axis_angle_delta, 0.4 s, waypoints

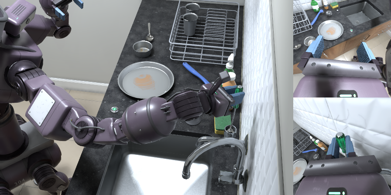R 618 -846 413, 97 -10 -22, -10 -99 -1, 21. L 491 33 316, 24 -90 -37, -97 -21 -11, 94. Camera -43 -1399 1210, 38 61 -69, 83 -56 -3

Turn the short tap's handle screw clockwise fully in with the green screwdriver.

right position: 0.1 0.0 -1.4; rotation: -0.02 0.11 -0.99 3.0; gripper: 0.0
left position: 0.0 0.0 0.0; rotation: 0.67 -0.74 0.10 0.1
